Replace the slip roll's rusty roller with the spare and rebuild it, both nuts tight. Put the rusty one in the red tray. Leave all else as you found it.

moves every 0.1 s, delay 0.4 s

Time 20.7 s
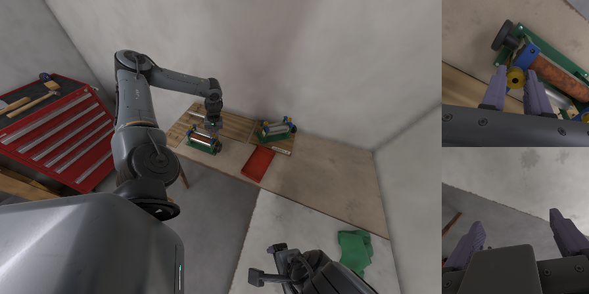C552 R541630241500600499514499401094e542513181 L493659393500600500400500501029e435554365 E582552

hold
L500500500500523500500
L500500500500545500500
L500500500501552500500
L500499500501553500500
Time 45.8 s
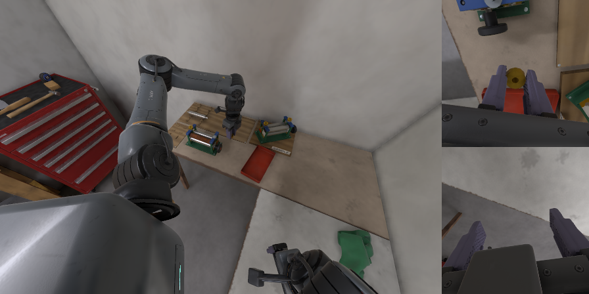C552 R541630241500600499514499401094e542513181 L518652386500600499571500570027e450559370 E582552

L507516499500519500500
L506518499500519500500
L505519499500519500500
L503521499500519500500
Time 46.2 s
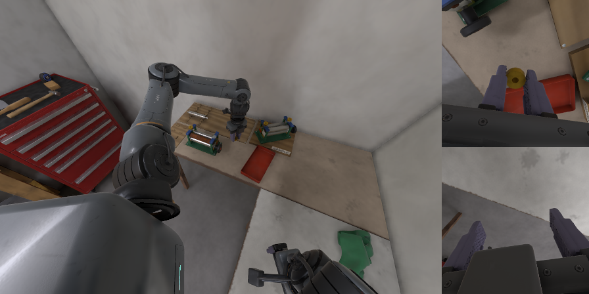C552 R541630241500600499514499401094e542513181 L523657384500600500589500546027e455565371 E582552

L501523499500519500500
L500524500501519499500
L500524501501518499500
L500524500500518500500
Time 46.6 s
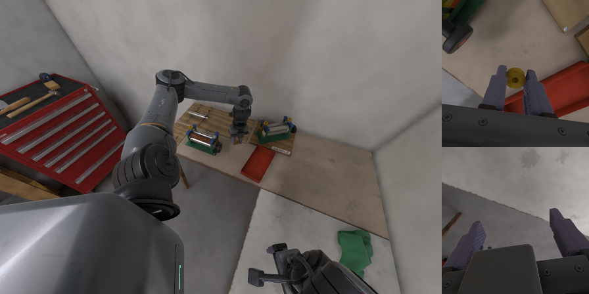C552 R541630241500600499514499401094e542513181 L526665383500600500598500518027e458571371 E582552

L500524499500519500500
L500524500500519500500
L500520500500515500500
L501514500500510500500
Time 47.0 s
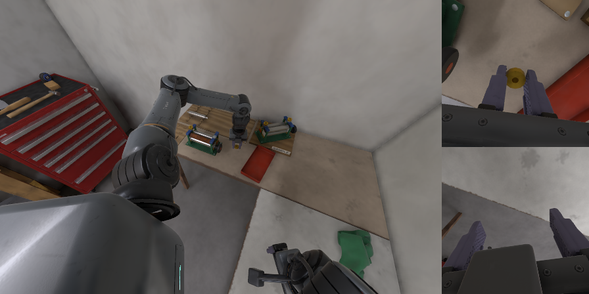C552 R541630241500600499514499401094e542513181 L526675384501600500599499489027e460576371 E582552

L500507501501506500500
hold
L500500500500500500500
hold
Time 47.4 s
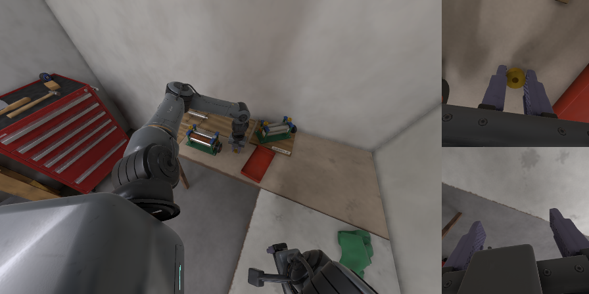C552 R541630241500600499514499401094e542513181 L526685383500600500593500463027e463581371 E582552

L500500500500500500512
hold
hold
hold
hold
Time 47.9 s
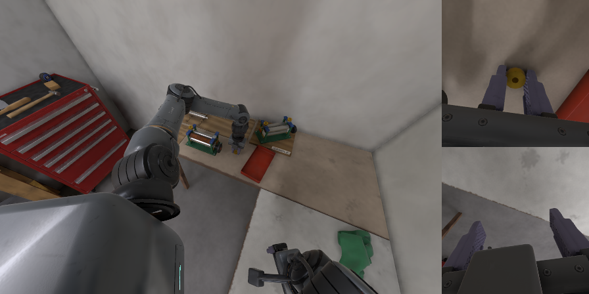C552 R541630241500600499514499401094e542513181 L526688383500600500591500458027e463583371 E582552

hold
L500498500
L500490500
L500480500
L500466500
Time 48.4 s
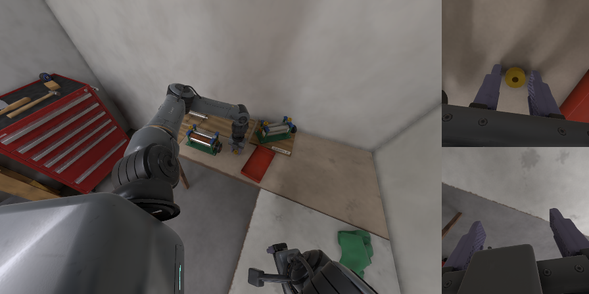C552 R541630241500600499514499401094e542513181 L526687383500600500591500458039e463582371 E582552

L500455500
L497449501
L492449501499500500497
L479456501499500500497e476467497
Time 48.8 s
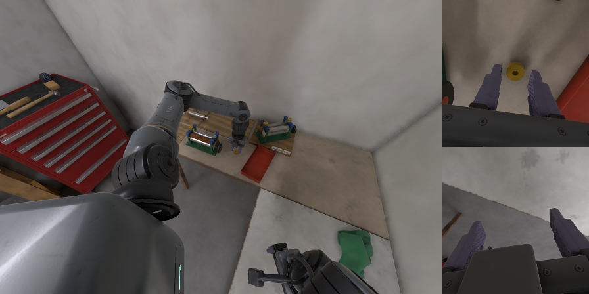C552 R541630241500600499514499401094e542513181 L526681383500600500591500458039e462580371 E582552

L466465503e469461493
L455480504500500500495e467457488
L449493504500500500495
L447501503
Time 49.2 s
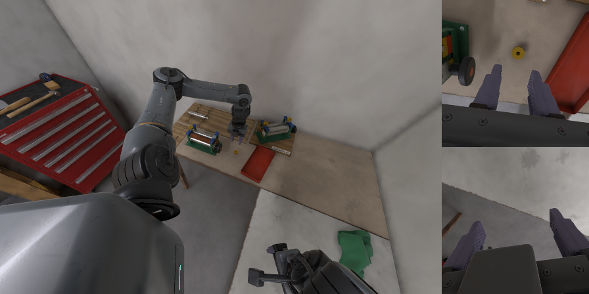C552 R541630241500600499514499401094e542513181 L524659384501600500591499458039e457568371 E582552

L451505503
L466515503
L481524502
L493524500
